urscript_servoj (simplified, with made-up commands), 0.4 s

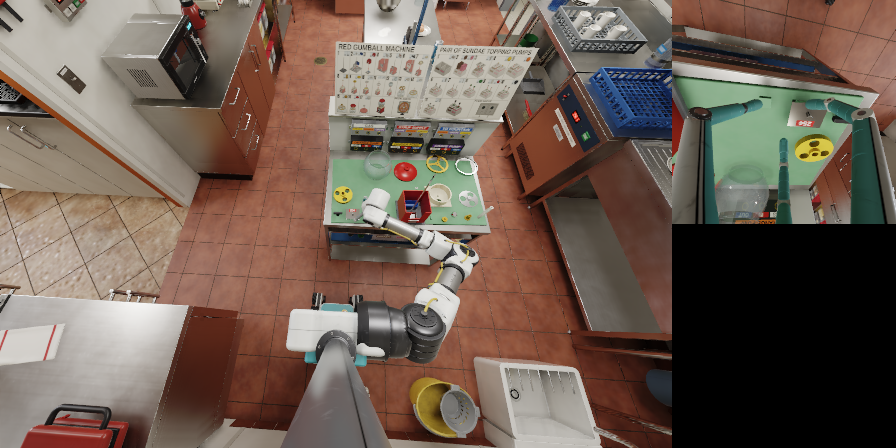R joints 51 41 -71 115 49 -84 -2, 560 -119 963, 25 9 -96, 33 93 17, 75, tips 0 -44 199, 38 22 200, -38 22 200. Torso joints 522. Base. Camera 34 -5 2024, 40 3 -92, 6 -100 0
servoj([0.8847, 0.7233, -1.2443, 2.0081, 0.8523, -1.4612, -0.0274])
rq_move(145)
set_thumb([0.000, -0.044, 0.199])
set_index([0.038, 0.022, 0.200])
set_middle([-0.038, 0.022, 0.200])
set_torso([0.522])
set_base([0.000, 0.000, 0.0000])

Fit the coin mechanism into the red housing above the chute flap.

servoj([0.9981, 0.4703, -1.1692, 1.6465, 1.1050, -1.6954, 0.4475])
set_torso([0.524])
set_base([0.000, 0.000, 0.0003])
